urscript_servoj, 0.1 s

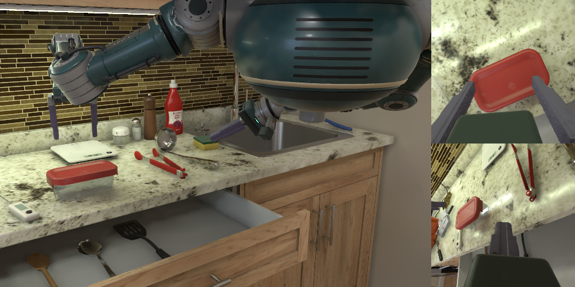R joints 55 2 -87 78 -127 25 -115, 336 220 1064, 21 84 -50, 35 -55 -76, 0. L joints -21 60 44 85 60 -85 0, 257 565 1079, 32 15 -94, 44 -90 0, 80. Torso joints 730. Camera -714 71 1328, 96 14 -26, 14 -99 1
servoj([0.9662, 0.0266, -1.5208, 1.3600, -2.2158, 0.4355, -2.0083]) # right
rq_move(255) # right
servoj([-0.3735, 1.0524, 0.7722, 1.4845, 1.0450, -1.4773, 0.0028]) # left
rq_move(0) # left
set_torso([0.730])

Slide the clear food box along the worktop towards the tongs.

servoj([0.9664, 0.0276, -1.5173, 1.3651, -2.2196, 0.4409, -2.0060]) # right
rq_move(254) # right
servoj([-0.3712, 1.0545, 0.7746, 1.4890, 1.0453, -1.4833, 0.0066]) # left
set_torso([0.705])
